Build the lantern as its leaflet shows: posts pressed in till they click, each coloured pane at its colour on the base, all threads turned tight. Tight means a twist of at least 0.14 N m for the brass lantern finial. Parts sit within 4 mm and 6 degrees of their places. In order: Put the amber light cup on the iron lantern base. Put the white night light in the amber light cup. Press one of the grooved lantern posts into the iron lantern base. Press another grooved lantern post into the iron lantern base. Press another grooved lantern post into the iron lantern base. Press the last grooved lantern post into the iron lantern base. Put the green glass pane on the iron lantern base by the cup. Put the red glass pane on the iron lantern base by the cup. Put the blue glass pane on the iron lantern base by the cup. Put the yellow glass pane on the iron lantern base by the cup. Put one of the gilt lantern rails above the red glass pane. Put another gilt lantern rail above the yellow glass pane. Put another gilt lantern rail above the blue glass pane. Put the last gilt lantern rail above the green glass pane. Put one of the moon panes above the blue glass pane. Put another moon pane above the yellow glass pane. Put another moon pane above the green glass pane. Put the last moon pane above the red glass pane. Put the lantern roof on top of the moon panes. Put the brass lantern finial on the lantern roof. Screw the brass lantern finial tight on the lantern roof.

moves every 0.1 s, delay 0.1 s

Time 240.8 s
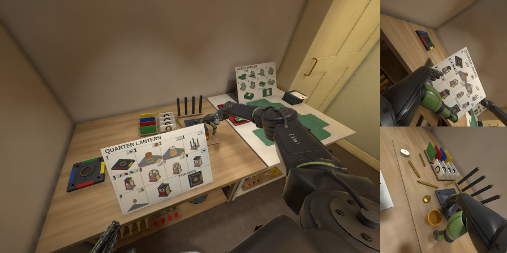C542 R532655408500600500421500561065t515507624i524586626m506587625r490540566l479539560e572575331 L452636274563491577573474437096t515512623i521394624m504394625r487393622l472396602e460614153

R499499498
R497504498
R495509497
R495515497
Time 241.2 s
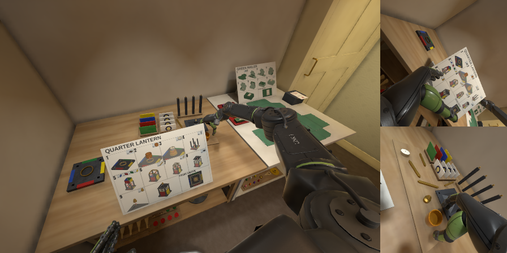C542 R531656408500600500421500561065t515507624i524586626m506587625r490540566l479539560e572576331 L452636274563491577573474437096t515512623i521394624m504394625r487393622l472396602e460614153

R496518498501501500500
R498516499
R499511499
R500505499
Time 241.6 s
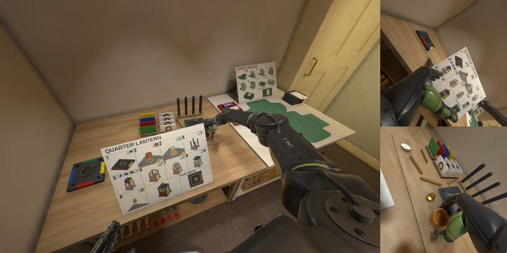C542 R530664408500600500421500562065t515507624i524586626m506587625r490540566l479539560e568581330 L452636274563492577573474437096t515512623i521394624m504394625r487393622l472396602e460614153

R500500499
hold
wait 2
Rt500505500i500496500m501495500
hold
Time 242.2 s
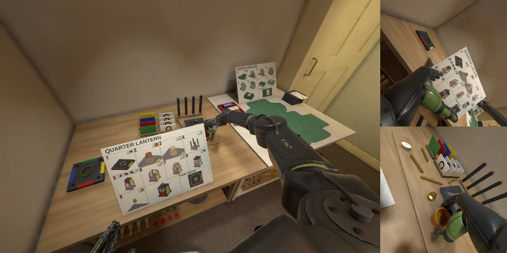C542 R530665408500600500421500562065t515507624i524586626m506587625r490540566l479539560e567582330 L452636274563491577573474437096t515512623i521394624m504394625r487393622l472396602e460614153

Rt500505500i500496500m500495500
Rt500504500i500495500m500495500
Rt500504500i500495500m500495500
Rt500504500i500495500m500495500
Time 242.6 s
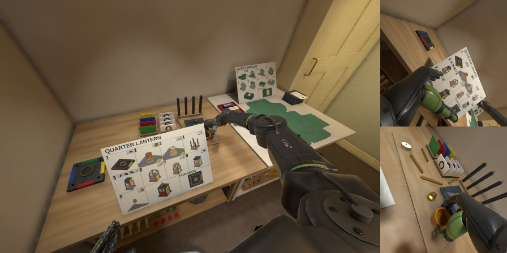C542 R530665408500600500421500562055t515512624i524582626m506581625r490540566l479539560e567582330 L452636274563491577573474437096t515512623i521394624m504394625r487393622l472396602e460614153

Rt500504500i500495500m500495500
Rt500504500i500494500m500495500
Rt500504500i500494500m500495500
Rt500503500i500498500m500499500
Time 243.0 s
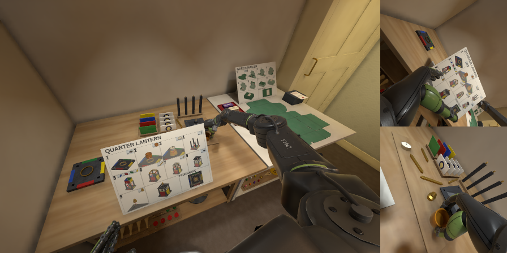C542 R530665408500600500421500562045t515515624i524576626m506576626r490540566l479539560e567582330 L452636274563491577573474437096t515512623i521394624m504394625r487393622l472396602e460614153

Rt500509499i499497499m500497499r500500498l500500498
Rt501515498i499495499m500495498r500500497l501500497
R499497499t501515498i499494499m500494498
R499490499t501516498i499492499m500492498r500500497l501501497
R499480499t501515497i499491498r500500497
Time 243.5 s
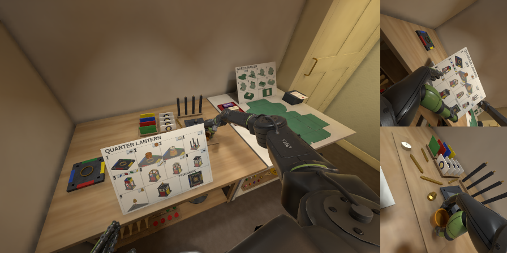C542 R530665408500600500421500562043t515517624i524575626m506575625r490540564l479539557e567582330 L452636274563491577573474437096t515512623i521394624m504394625r487393622l472396602e460614153

R500469500l500500498
R500461499r500500497l500500498
R500459498
R499462498r500500497l500501498
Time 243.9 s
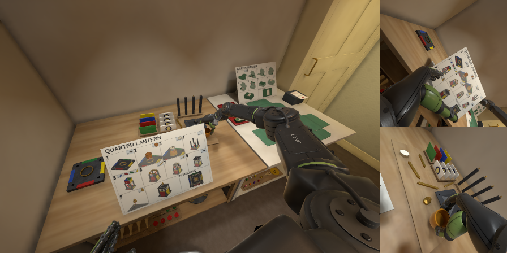C542 R530653408500600501422500562042t515517624i524574625m507574625r491540561l479540555e574574330 L452636274563491577573474437096t515512623i521394624m504394625r487393622l472396602e460614153

R499471499e506480501
R499479499
R499489499r499501499l500501498
R500496499
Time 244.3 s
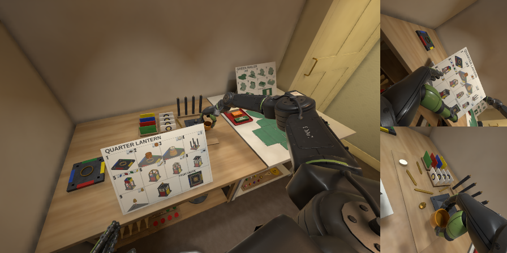C542 R530640408500600501422500562042t515517624i524574625m507574625r491540558l479540553e578565330 L452636274563491577573474437096t515512623i521394624m504394625r487393622l472396602e460614153

hold
Ri500493499r500501499
hold
R499498499 B507502507
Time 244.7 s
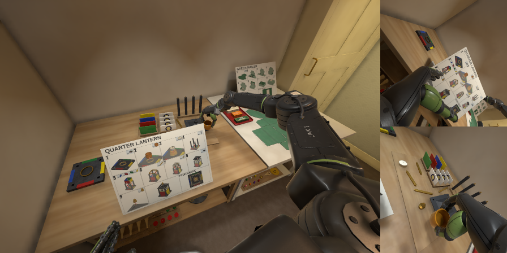C542 R530640408500600500422500562042t515517624i524574625m507574625r490541557l478541551e578564330 L452636274563491577573474437096t515512623i521394624m504394625r487393622l472396602e460614153

Rr500502499 B519505520
B531509534
B541513545
B549516554
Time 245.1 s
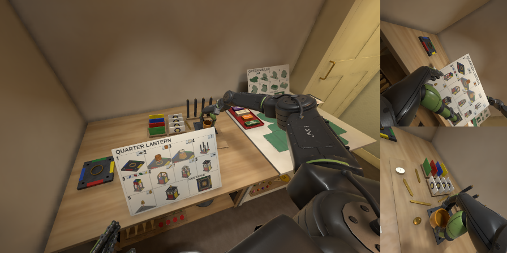C542 R529639409499600501422499562042t515517624i524574625m507574625r490543556l478541551e576565332 L451636275563491577573474437096t515512623i521394624m504394625r487393622l472396602e458614155

B553517558
B552517556
B548516552
R502497497500500500500 B540513544
